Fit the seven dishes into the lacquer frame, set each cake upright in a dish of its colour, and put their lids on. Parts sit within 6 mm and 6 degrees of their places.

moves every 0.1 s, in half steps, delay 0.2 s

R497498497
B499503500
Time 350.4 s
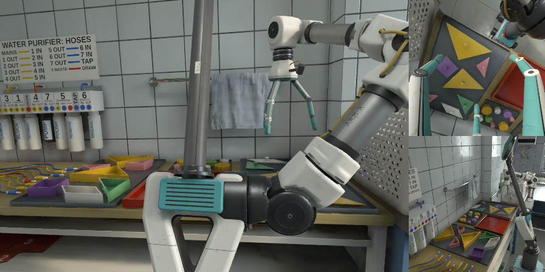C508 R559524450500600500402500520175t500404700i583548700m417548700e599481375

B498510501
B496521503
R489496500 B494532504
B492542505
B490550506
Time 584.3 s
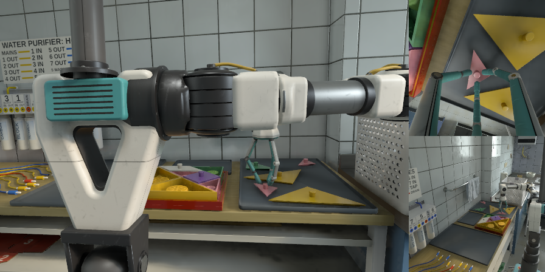C508 R547571455500600500598500481028t500479700i518510700m483510699e596500381

hold
R497502497
hold
hold
Rt500505500i495498500m504497500
hold
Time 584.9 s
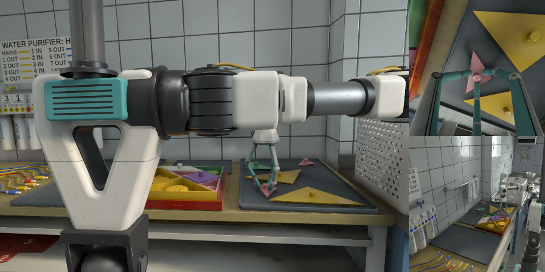C508 R547573455500600500598500481028t500479700i518510700m483510699e596501381

Rt500505500i495497500m504498500
Rt500505500i496497500m504498500
Rt500501500i499499500m501500500
Rt500507498i492495497m508495497
Rt500512495i485491493m516491493
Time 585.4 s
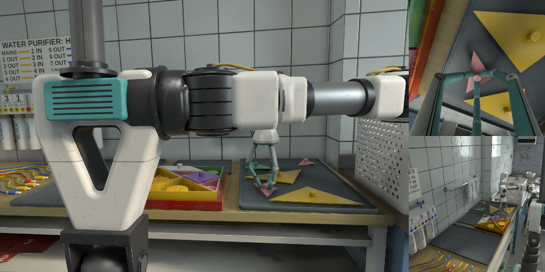C508 R547573455500600500598500481016t500486699i512507699m488507699e596501381

Rt500516494i480489492m520488492
R499496499
R499486499i482490492m519489492
R499470499
R496448499
R496426499
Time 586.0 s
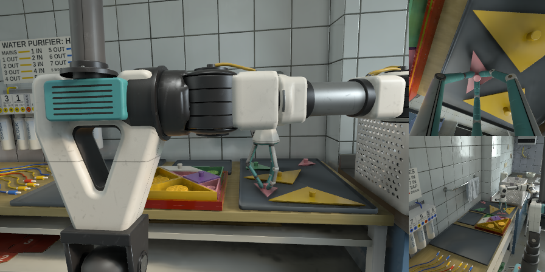C508 R548573455500600500598500481012t500488698i510506698m489507699e596500381

R494412500500502500500
R477412503500514500500t500513495i480493492m519487491e498476517
R449424512500536500500
R417444520500560500500
R393466528500578500500i480494493m518486492
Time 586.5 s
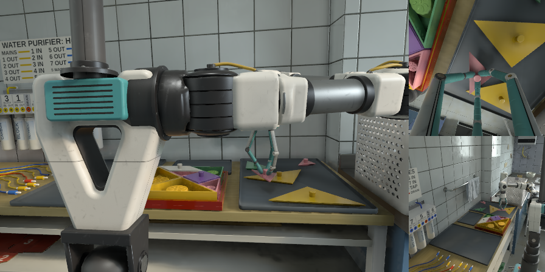C508 R546558456500600500597500476011t500489698i511504698m489508699e595497385

R381482532500588500500
R373492534500594500500
R371496534500596500500e449480609
R371498534500596500500
R371496534500596500500
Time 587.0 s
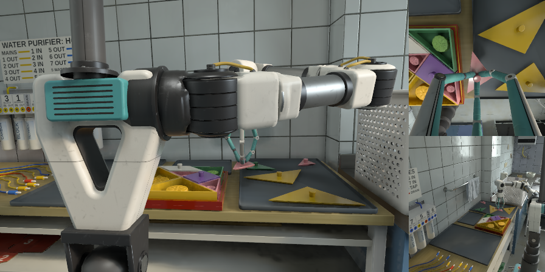C508 R524552463500600500568500427011t500489698i510505698m488507699e587493407

R371498534500598500500t500512496i481494492m521487490
R372498535501598501500
R373500534501596501500
R382506531501590501500e423488578
R393514528501580501500e424490568
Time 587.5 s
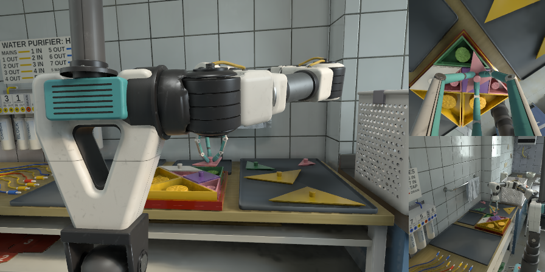C508 R497552471500600500505500400011t500489698i509506698m487507699e571489431

R418524522500562500500
R447528513500542500500
R470526505
R487518499501510501500
Rt500511497i482494493m523488490
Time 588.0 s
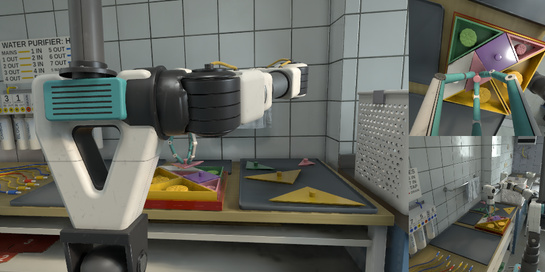C508 R479556477501600499458500409011t500489698i509506698m487507699e559488442

hold
R499498499
hold
hold
R499498499500498503500
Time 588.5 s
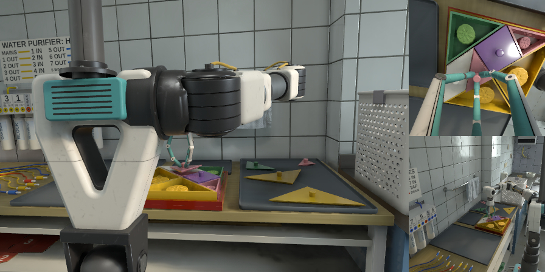C508 R478558477500600500456500410012t500489698i509506698m487507699e559489442

R501502499500496506500
R504510498502494507500
R506516497502494507500
R503520497t499511496m524488489
R500518497500498503500
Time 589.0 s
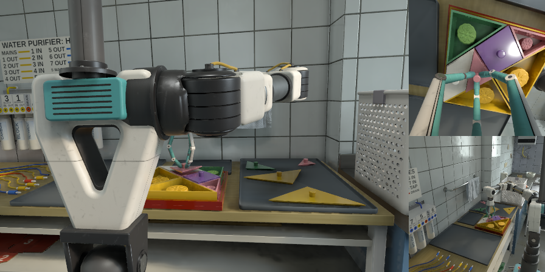C508 R479560477496600500458499409012t500489698i509506698m487507699e562491440

hold
R496504499
hold
Rt499510497i482494493m524488489
hold
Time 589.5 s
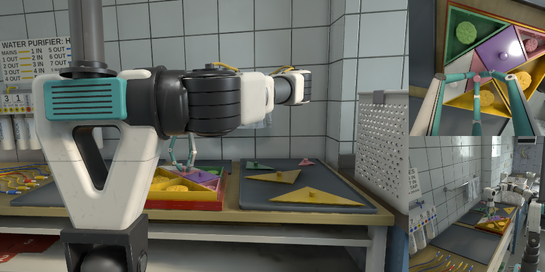C508 R479563477495600500459498409011t500489698i509506698m487507699e563493439

hold
Rt500505498i491497497m512494495
Rt500501500i499500500m500500501
R499498499t500499500i501500500m499500500
Rt500498500i501501500m499500500
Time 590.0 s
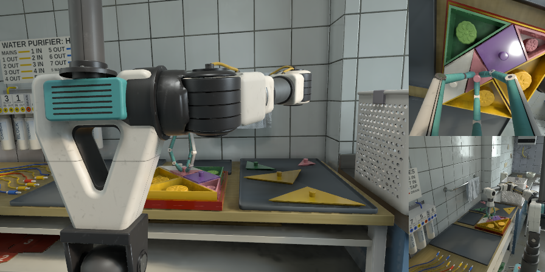C508 R479563477495600500459498409013t500489698i510507699m486508700e563493440

Rt500498500i501501500m499501499
Rt500498500i502501500m499501500
Rt500495500i505502500m497502499
Rt500495501m498501500
Rt500496501i504502501
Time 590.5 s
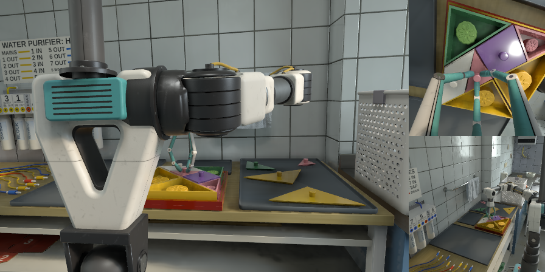C508 R479563477495600500459498409021t500484699i513508699m484509700e563493439

hold
R497494497t500499500
R497484497t500499500
R497468497
R499446499
R513436510500504500500
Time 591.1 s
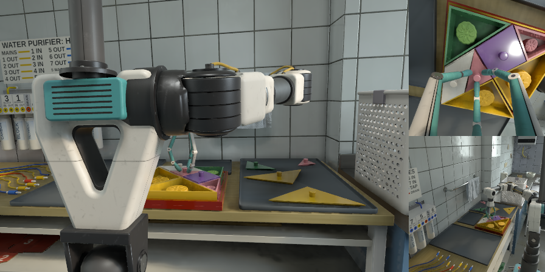C508 R479561477495600500459498409027t500480699i517510700m482510700e563492439

R539438526501510499500
R568454545503518497500
R591472562503522497500
R603488568504526498500
R608496573504528498500
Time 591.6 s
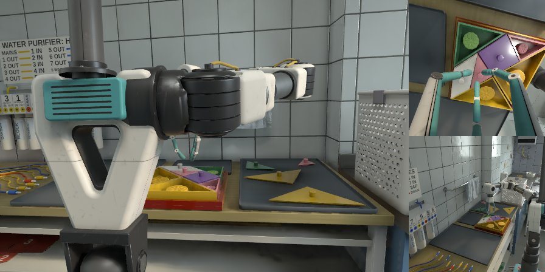C508 R486550482496600502453499412028t500480699i517510700m482510700e566488436

R608498573506528497500e532498467
R608498573506528497500
R608498573506528497500
R608498573506528497500
R608498573506528497500
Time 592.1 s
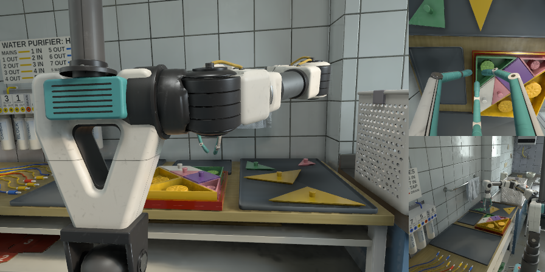C508 R510550498497600505437502423028t500480699i517510700m482510700e572488429

R608498573506528497500
R608498573507528498500
R608498573506528500500
R608502573507528498500
R603510571507528498500
